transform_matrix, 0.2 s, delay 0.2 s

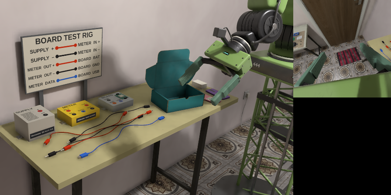R 871 223 1204, 78 -4 -62, 4 -99 11, 104. Base. Camera 1451 734 1502, -58 -71 -40, -80 60 8
matrix: 0.623 0.037 0.781 0.871 0.107 -0.993 -0.039 0.223 0.775 0.108 -0.623 1.204; gripper: 0.104
base: 0.000 0.000 0.000

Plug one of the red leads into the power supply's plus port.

matrix: 0.624 0.037 0.781 0.872 0.106 -0.994 -0.038 0.222 0.774 0.107 -0.624 1.204
base: 0.040 0.007 -0.226
